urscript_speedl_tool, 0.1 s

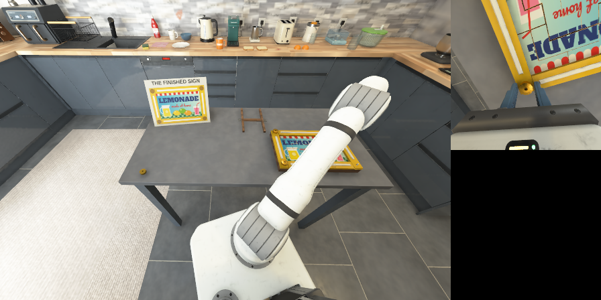R 590 541 582, 0 100 0, -97 0 25, 34. Base. Head -18 50. Camera 595, 0 77 64, 100 0 0

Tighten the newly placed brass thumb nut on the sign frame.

speedl(in_tool([0.001, 0.003, -0.003, 0.00, 0.00, 0.00]), a=5)
rq_move(159)
set_base([0.000, 0.000, 0.00])
set_head([0.00, 0.00])
